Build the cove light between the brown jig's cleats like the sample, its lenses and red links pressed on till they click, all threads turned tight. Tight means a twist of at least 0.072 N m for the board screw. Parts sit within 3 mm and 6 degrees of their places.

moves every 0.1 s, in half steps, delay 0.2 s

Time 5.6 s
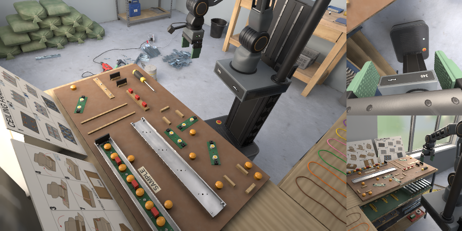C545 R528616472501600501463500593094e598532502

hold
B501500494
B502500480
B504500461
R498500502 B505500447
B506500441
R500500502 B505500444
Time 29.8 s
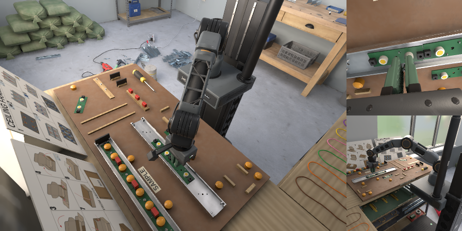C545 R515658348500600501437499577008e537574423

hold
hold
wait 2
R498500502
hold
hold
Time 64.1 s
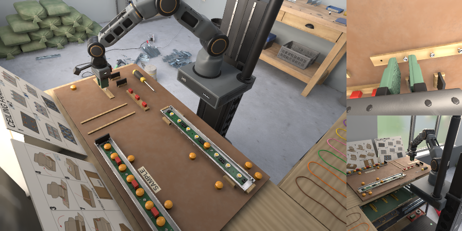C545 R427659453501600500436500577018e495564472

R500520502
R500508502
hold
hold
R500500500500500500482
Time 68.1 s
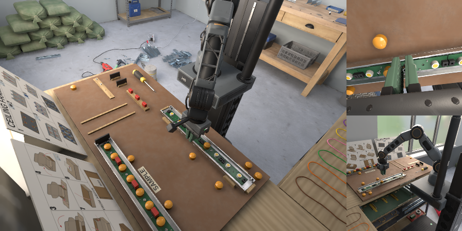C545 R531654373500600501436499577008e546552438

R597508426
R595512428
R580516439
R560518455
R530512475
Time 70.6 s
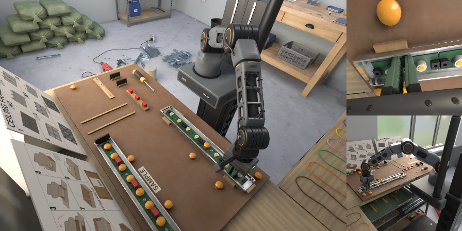C545 R565665347500600501436499577008e561574420

R500500502500500500510
R500500502500500500505
hold
hold
R500496500
R500488500
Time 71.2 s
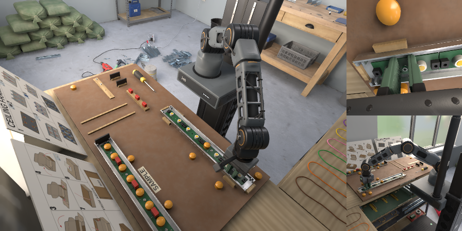C545 R565665347500600501436499577016e561574420

R487480509500500500505
R468476525
R442476545
R420478561
R407482572
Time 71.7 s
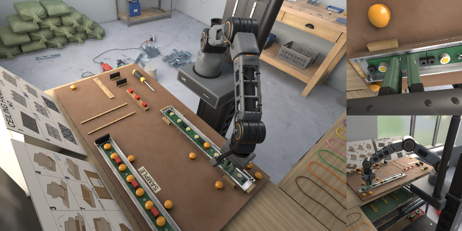C545 R561661351500600501436499577017e560570423

R405486574
R403488574
R403490574
R405492576
R405494574
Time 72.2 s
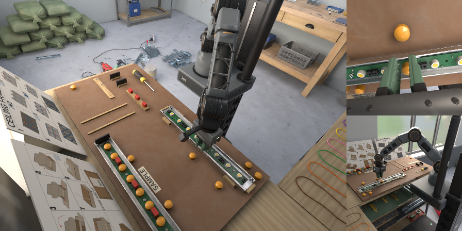C545 R538657368500600500436500577018e549555434

R405494574
R403494574
R403496574
R403496574
R403496576
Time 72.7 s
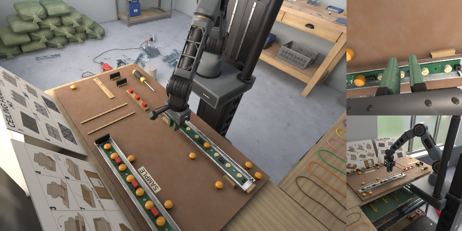C545 R510655391501600500436500577018e537547446

R403496576
R403498574
R403500572
R403500574
R401500576
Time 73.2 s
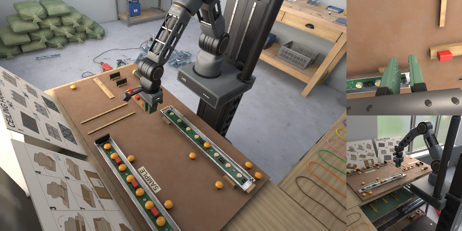C545 R484654412501600500436500577018e527545456

R401502574
R403502572
R403504574
R401504576
R401504574
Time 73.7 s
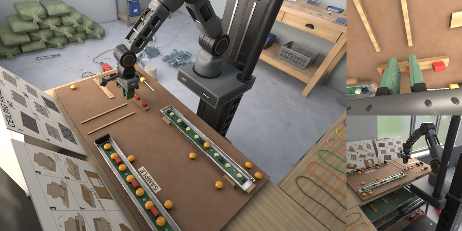C545 R458654432501600500436501577018e515549464

R403506574
R403508574
R401510574
R412514566
R431518554
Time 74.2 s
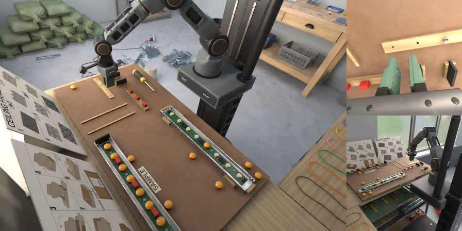C545 R435656451501600500436501577018e501558472

R455516534
R479508514
hold
hold
hold
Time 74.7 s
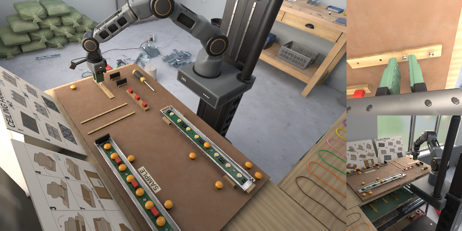C545 R419659464501600500436501577018e491568477

hold
hold
R498500498
hold
R500500498
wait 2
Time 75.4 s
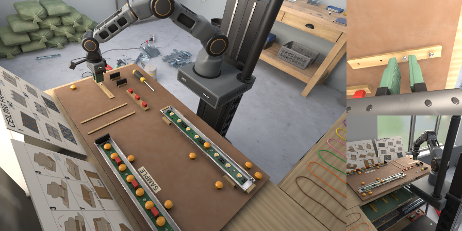C545 R419659463501600500436500577018e491568477

R500520502
R500538502
R500536500
R500522500
hold
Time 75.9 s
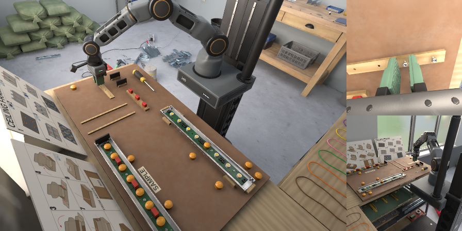C545 R419664463501600500436500577018e490570477

R500504500
R500500500500500502482
hold
hold
hold
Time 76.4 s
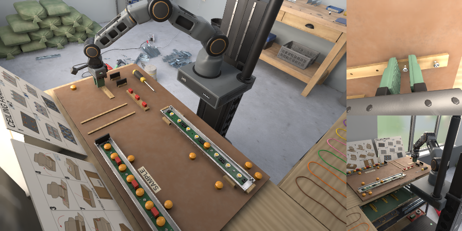C545 R419666463500600500436500577018e489572477

hold
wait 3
R500492500
R504482498
R521470486
R545464470
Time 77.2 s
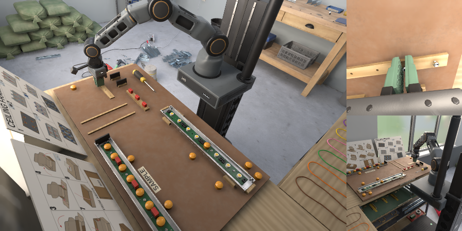C545 R419666463500600500436500577008e490571477

R573468452
R592476440
R600484435500500498500
R602488433
R602490435
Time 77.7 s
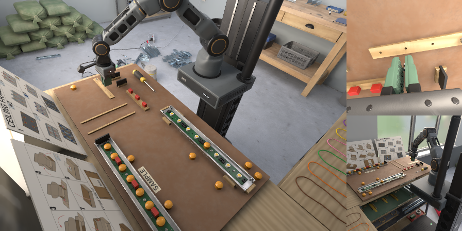C545 R431658455500600500436500577008e500558473

R602490435
R604492433
R605494431
R602494433
R602496433
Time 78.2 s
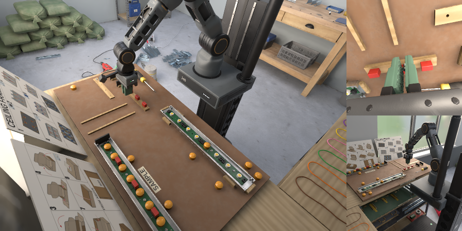C545 R461655435500600501436499577008e515547466

R602498433
R603500431
R603500431
R602502433
R602504433
